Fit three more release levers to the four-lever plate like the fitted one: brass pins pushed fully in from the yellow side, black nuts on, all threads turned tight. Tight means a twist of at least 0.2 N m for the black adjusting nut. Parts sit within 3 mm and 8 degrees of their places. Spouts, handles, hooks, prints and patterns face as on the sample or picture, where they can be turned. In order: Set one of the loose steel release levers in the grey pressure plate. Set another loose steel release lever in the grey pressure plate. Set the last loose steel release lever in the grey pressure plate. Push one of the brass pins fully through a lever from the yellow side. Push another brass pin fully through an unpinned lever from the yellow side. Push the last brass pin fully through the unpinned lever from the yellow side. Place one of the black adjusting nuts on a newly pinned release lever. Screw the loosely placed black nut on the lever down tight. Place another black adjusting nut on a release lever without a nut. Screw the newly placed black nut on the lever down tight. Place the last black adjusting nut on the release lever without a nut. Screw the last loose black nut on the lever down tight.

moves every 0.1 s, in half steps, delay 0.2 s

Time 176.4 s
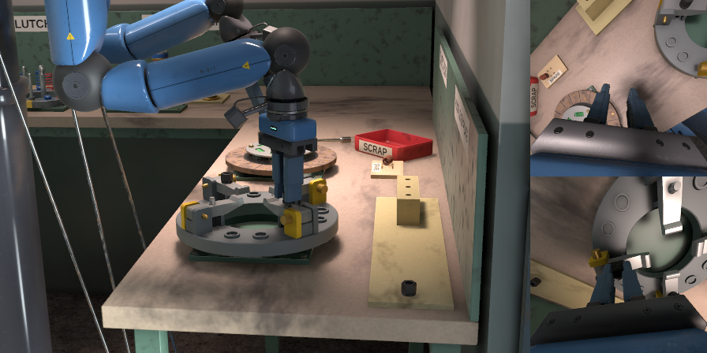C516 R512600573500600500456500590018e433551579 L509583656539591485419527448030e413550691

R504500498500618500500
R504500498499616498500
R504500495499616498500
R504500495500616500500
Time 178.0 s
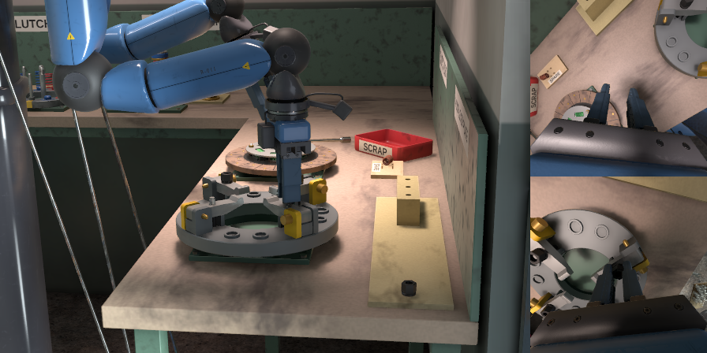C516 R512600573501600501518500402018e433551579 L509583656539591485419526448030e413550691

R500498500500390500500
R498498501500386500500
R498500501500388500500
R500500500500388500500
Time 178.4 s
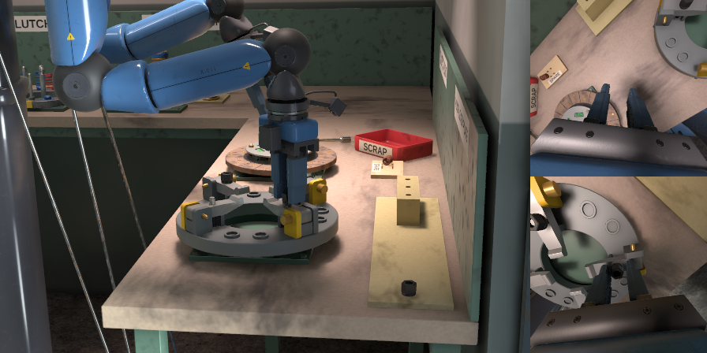C516 R512600573500600500558500418028e433551579 L509583656539591485419527448030e413550691

R500500500500386500500
R500500500500386500500
R500500500500386500500
R500498500500388500500
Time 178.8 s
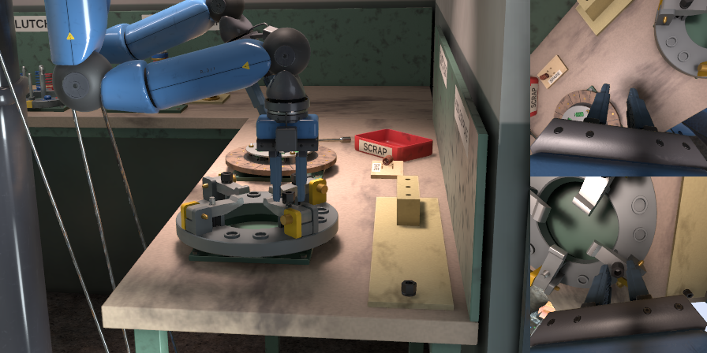C516 R512600573500600500600500502028e433551579 L509583656539591485419527448030e413550691

R500498500498388501500
R500500500498386501500
R500500500500386500500
R500498500500388500500
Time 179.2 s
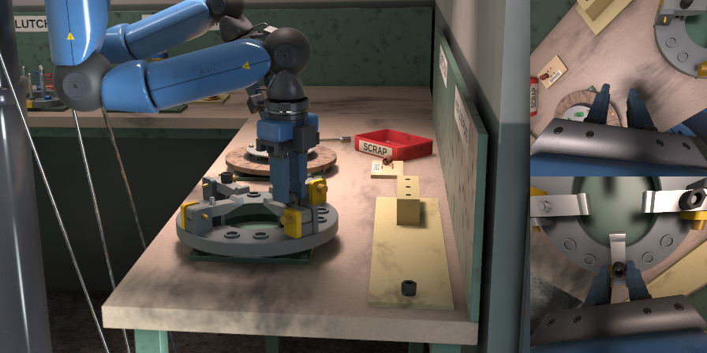C516 R512600573500600500563500577028e433551579 L509583656539591485419527448030e413550691

R500500500500388500500
R500500500500386500500
R500500500500386500500
R500498500500388500500
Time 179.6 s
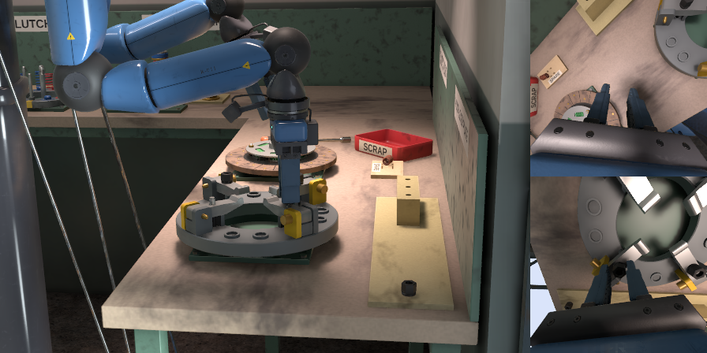C516 R512600573500600500482500598028e433551579 L509583656539591485419527448030e413550691

R500500500500388500500
R500500500500386500500
R498500501500386500500
R498498501500388500500
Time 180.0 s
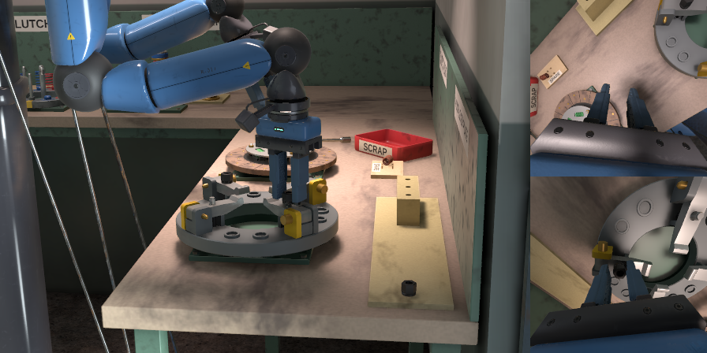C516 R512600573500600500413500550028e433551579 L509583656539591485419527448030e413550691

R500498500500388500500
R500500500499394498472
R500500500499430498500
R500500500500470500500
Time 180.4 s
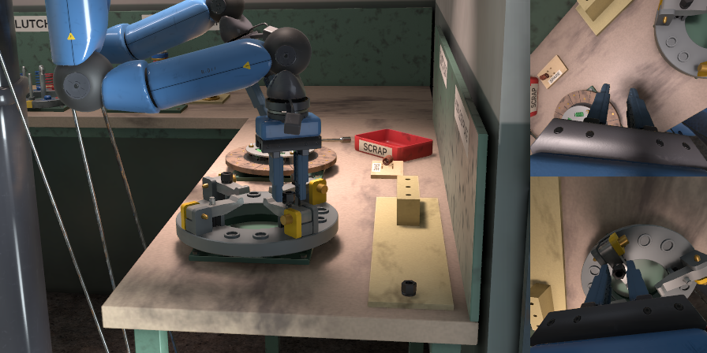C516 R512599573500600500406500466028e433551579 L509583656539591485419527448030e413550691

hold
hold
hold
hold
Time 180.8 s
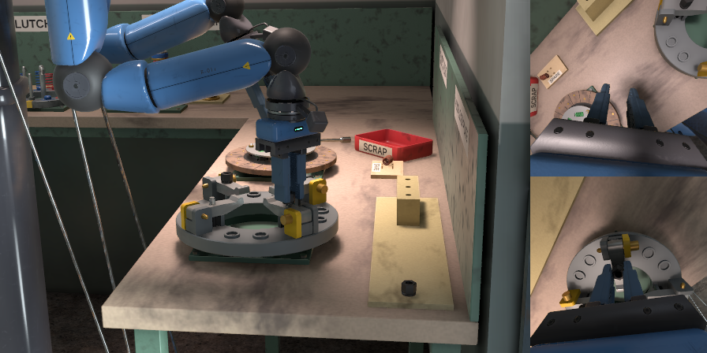C516 R512600573500600500422500438018e433551579 L509583656539591485419527448030e413550691

hold
R500500500500548500500
R500500500500596500500
R500500500500612500500
R500500500500612500500
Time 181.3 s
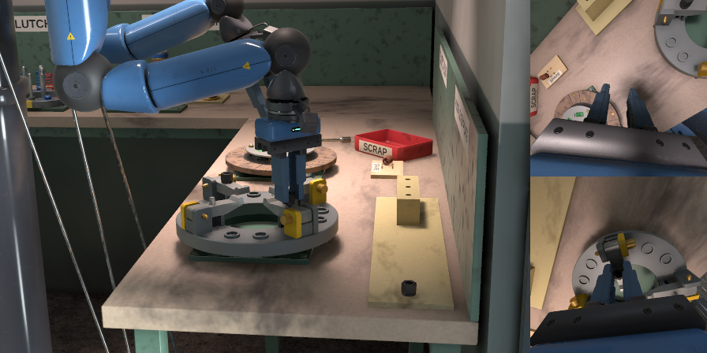C516 R512600573500600500408500460018e433551579 L509583656539591485419527448030e413550691

R500500500500612500500
R503500501500614500500
R503500501500614500500
R503500501500614500500
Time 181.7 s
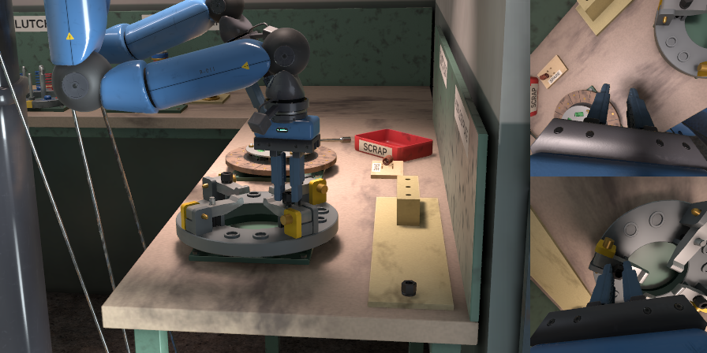C516 R512600573500600500410500543018e433551579 L509583656539591485419527448030e413550691

R504500500500614500500
R504500500500612500500
R504500498500612500500
R505500497500614500500
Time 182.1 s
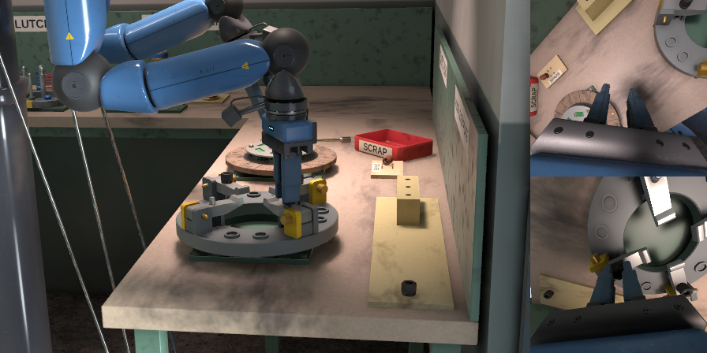C516 R511600573500600500475500597018e433551579 L509583656539591485419527448030e413550691

R505500497500614500500
R505500497500614500500
R504500495499614498500
R504500495499614498500
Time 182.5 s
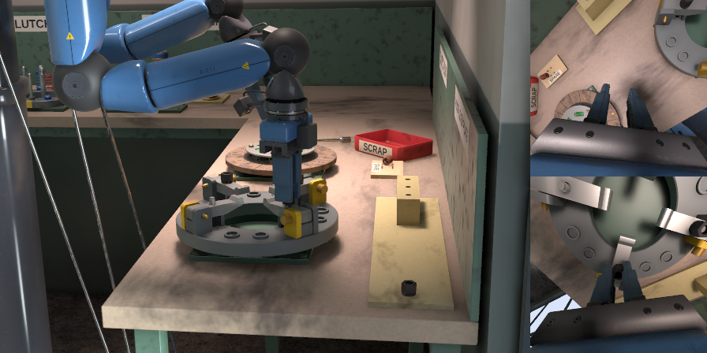C516 R511600574500600500557500582018e433551579 L509583656539591485419527448030e413550691

R504500495500614500500
R503500494500614500500
R502500495499612498500
R502500495500612500500
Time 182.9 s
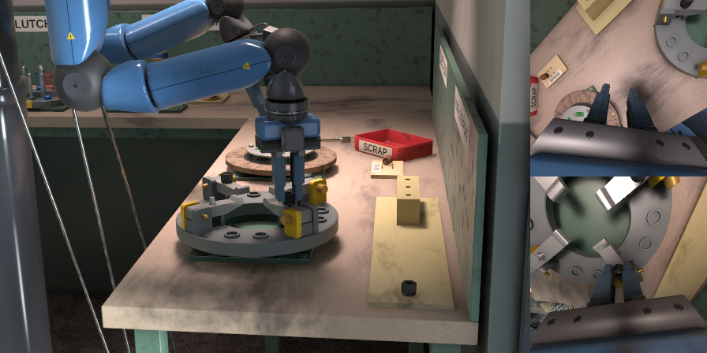C516 R512600574500600500598500520018e433551579 L509583656539591485419526448030e413550691

R502500495500614500500
R502500495498614501500
R500500496498614501500
R500500496498606501510
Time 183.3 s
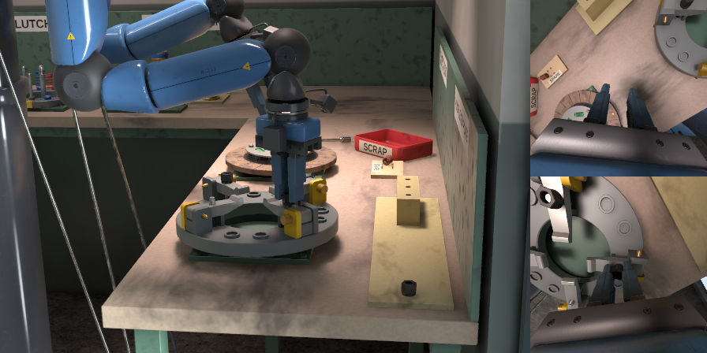C516 R512600574500600501579500438018e433551579 L509583656539591485419526448030e413550691

R500500496498570501500
R498500496498522501500
R498500496498460501500
R498500496498410501500
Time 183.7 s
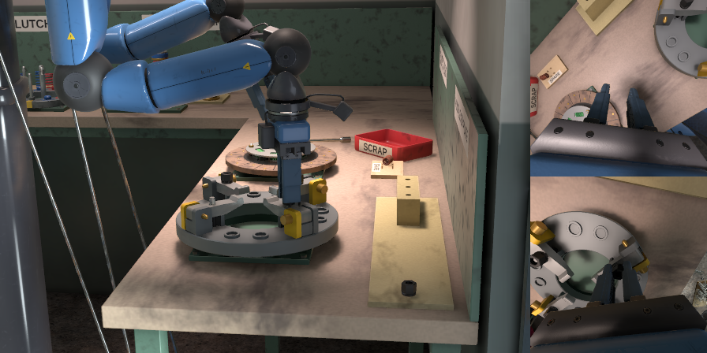C516 R512600573500600500517500401018e433551579 L509583656539591485419526448030e413550691

R499500498500390500500
R500498500500386500500
R500498500500386500500
R500500500500386500500
